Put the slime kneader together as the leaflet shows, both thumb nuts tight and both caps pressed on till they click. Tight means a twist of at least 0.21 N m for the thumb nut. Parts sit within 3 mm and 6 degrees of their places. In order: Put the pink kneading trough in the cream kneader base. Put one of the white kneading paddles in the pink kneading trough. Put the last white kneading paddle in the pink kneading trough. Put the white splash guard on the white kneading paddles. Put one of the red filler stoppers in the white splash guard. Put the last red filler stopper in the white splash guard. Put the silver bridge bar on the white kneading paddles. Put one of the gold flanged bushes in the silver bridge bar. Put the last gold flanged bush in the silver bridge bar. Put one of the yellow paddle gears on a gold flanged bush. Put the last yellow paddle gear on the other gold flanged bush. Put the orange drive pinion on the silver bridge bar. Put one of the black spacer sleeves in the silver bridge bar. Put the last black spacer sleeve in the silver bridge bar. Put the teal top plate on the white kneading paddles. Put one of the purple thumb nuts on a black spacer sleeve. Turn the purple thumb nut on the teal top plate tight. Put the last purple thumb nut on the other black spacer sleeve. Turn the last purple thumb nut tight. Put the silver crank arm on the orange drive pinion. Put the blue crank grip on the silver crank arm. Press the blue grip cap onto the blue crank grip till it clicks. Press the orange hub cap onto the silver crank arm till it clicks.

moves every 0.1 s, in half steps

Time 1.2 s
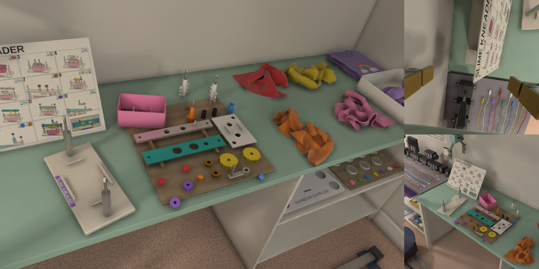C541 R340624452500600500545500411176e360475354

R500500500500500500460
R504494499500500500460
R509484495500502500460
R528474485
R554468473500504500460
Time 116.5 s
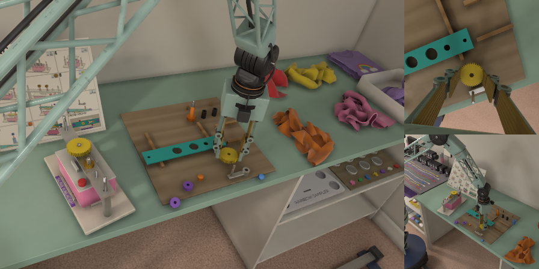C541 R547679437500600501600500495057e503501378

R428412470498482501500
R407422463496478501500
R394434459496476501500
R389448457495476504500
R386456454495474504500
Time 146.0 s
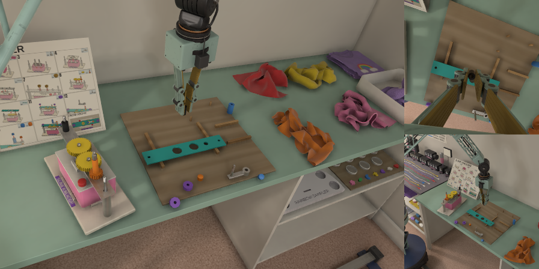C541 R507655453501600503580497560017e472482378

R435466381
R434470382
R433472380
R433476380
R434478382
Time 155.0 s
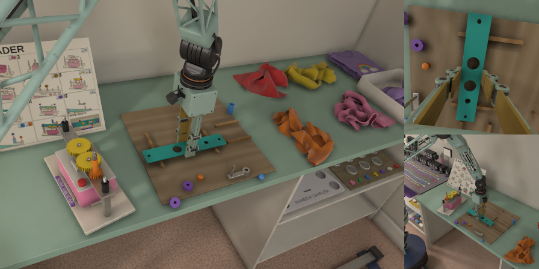C541 R514684445500600500456500590051e484500388

R484416491500520500500
R464396479498536501500
R444390466499548503500
R426396453497556503500
R415406445497558503500
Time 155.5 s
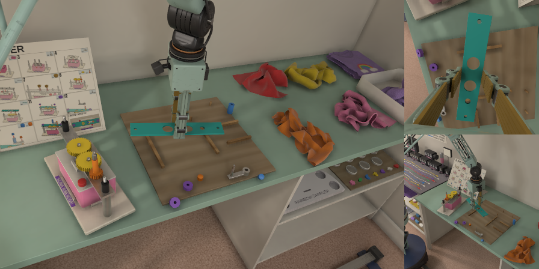C541 R503659438501600502488498599051e473479375

R403422441495558504500
R397432437495558504500
R393442434495558504500
R390448431495560504500
R386458430495560504500
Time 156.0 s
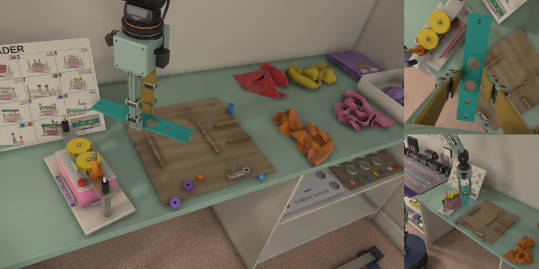C541 R477642422502600502540498591051e454460358

R386466430495558504500
R393476434495554504500
R402484439496550506500
R419496450498538505500
R438506460496524506500
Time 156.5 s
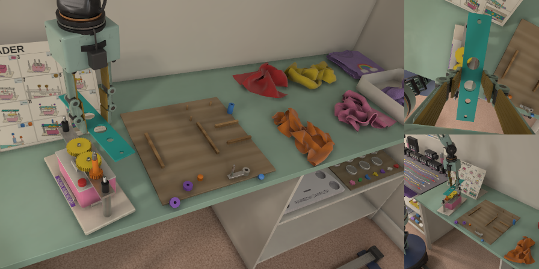C541 R451636407502600501577497564051e438450346

R463512476498512505500
R483516489
R494512496497500503500
hold
R500500500
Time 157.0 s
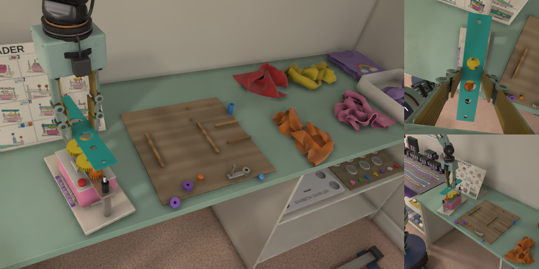C541 R446639403500600500580500560051e436451348

hold
R500502500
R500506500
R498512501
R498516501
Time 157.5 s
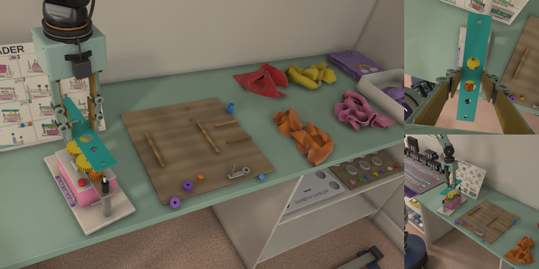C541 R446641403500600500580500560051e436451349

R500518500
R500524500
R500530500
R500528500
R501520502
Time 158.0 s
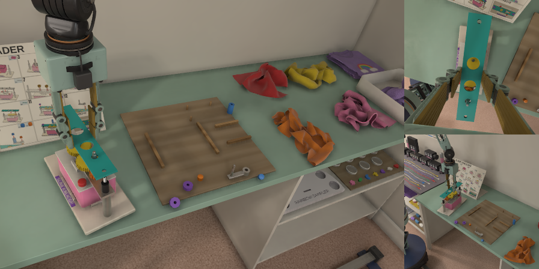C541 R446647403500600500580500560051e437455355

R500518500
R500520500
R500520500
R500518500
R500522500
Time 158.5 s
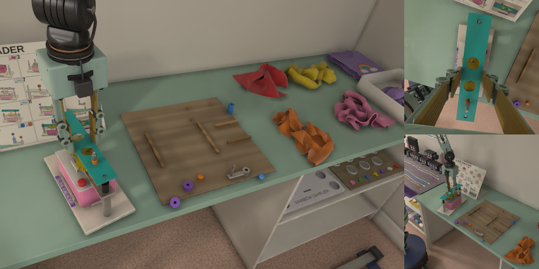C541 R446652403500600500580500560051e438458359

R500526500
R500524500
R499516498
R499512498
hold
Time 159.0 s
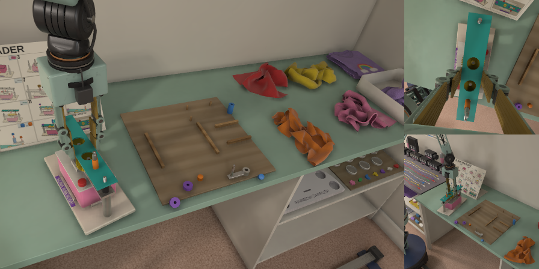C541 R446656403500600500580500560051e439461363

hold
hold
hold
hold
R502500499
R504500499500500500511
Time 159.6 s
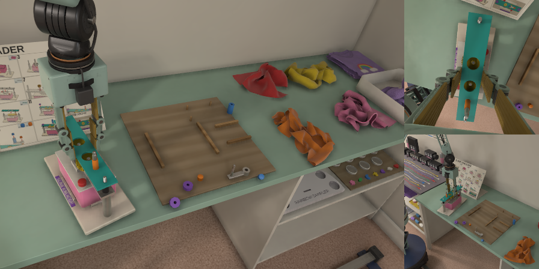C541 R446656403500600500580500560051e439461363

hold
hold
hold
R500496500
R500486500
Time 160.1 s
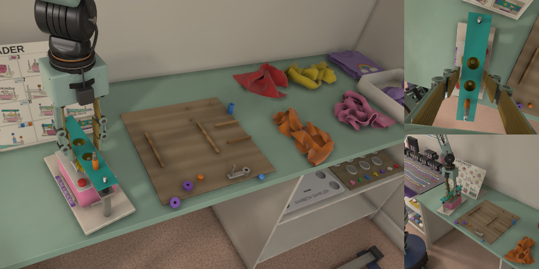C541 R446656403500600500580500560062e439461363

R502470499500500500481
R513446499
R530426501
R566422505500498500500
R599434507500496500500
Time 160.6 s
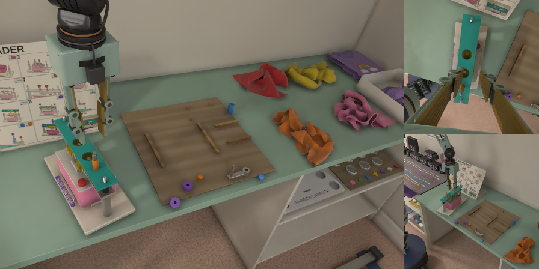C541 R455640404500600501579500561043e441453350

R625458508498494501500
R638480507498494501500
R641506510499494498500
R640524509499494496500
R634544509500494494500
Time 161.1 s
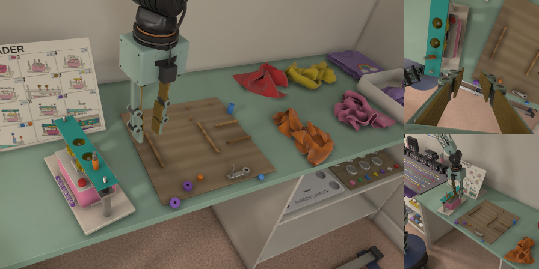C541 R489639406497600500576502565043e460455347

R627564507500494494500
R614584506500494494500
R598602505500494494500
R574612504502496493500
R552612502502496493500
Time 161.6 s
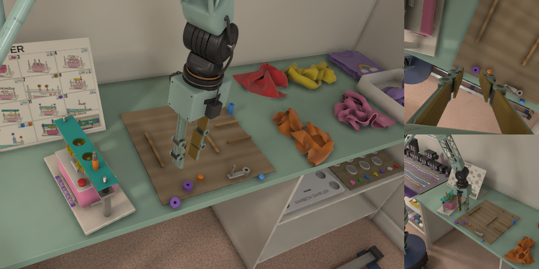C541 R513662407497600499572503569043e483472360

R530598501502496495500
R515580501
R506554500
R500536500
R500516500
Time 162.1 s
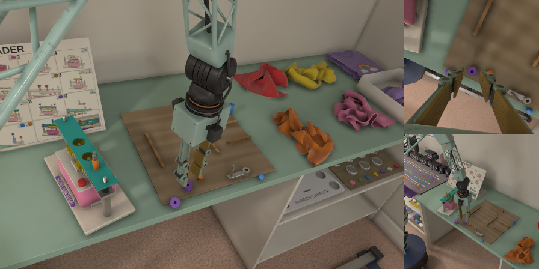C541 R516678407499600500571501570043e491484369

R500506500
hold
hold
R500510500
R502520499
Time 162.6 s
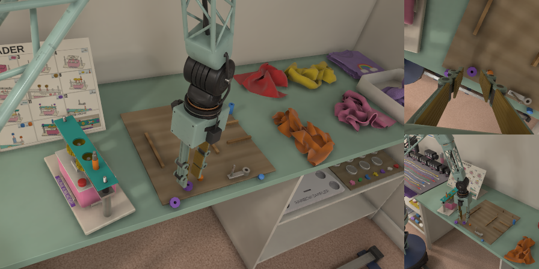C541 R516679407499600500571500570043e492485370

R503534501
R501540502
R500534500
R500524500
hold
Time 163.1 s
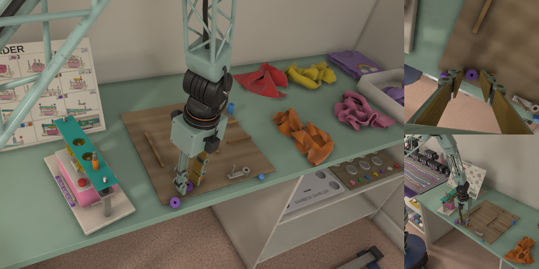C541 R517687407499600500571501570043e495491374

R500504500
hold
R499500498499502498460
R500500500500502500460
R500500500500500500460
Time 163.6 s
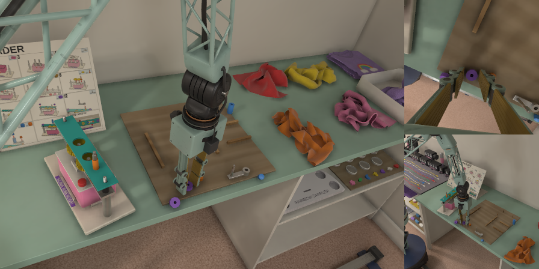C541 R517687407500600500572500569033e495491375

R500500500500500500461
hold
hold
hold
hold
R500486500
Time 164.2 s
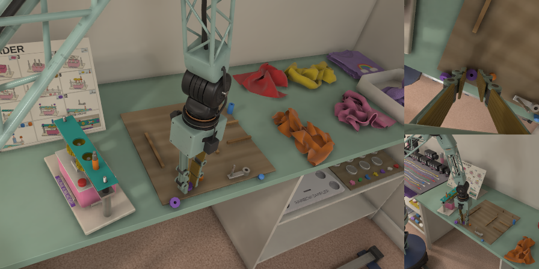C541 R517687407500600500572500569027e495491375

R496470501500498500500
R478444504500492500500
R455428511500486500500
R423420517498476501500
R398422524498468501500
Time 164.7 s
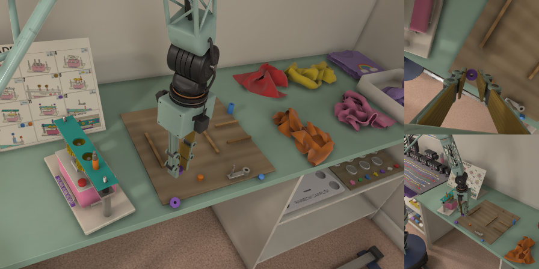C541 R505671410501600501563499578027e484480369

R382430528498464501500
R377436530499462503500
R374444529498460505500
R370448530498460505500
R370452530498460505500
